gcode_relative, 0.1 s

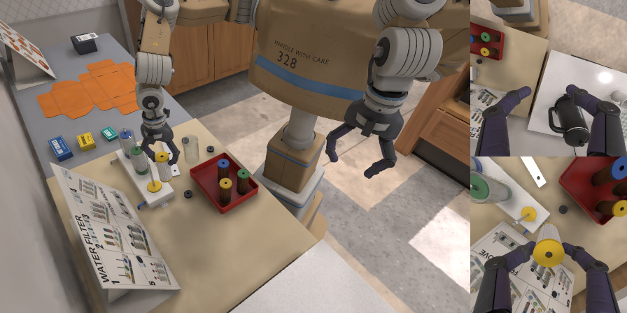R 476 -256 222, 1 0 -100, -35 94 0, 34, tips 0 -25 146, 0 25 146. L 406 238 462, 0 0 -100, -1 100 0, 54, tips 0 35 146, 0 -35 147. Base. Camera 871 255 888, -59 -37 -72, -56 82 4

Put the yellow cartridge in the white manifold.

T1 G91 G1 X0.7 Y-16.2 Z16.9 A0.0 B0.0 C0.0 S19.0
T2 G91 G1 X0.0 Y0.0 Z0.0 A0.0 B0.0 C0.0 S53.7
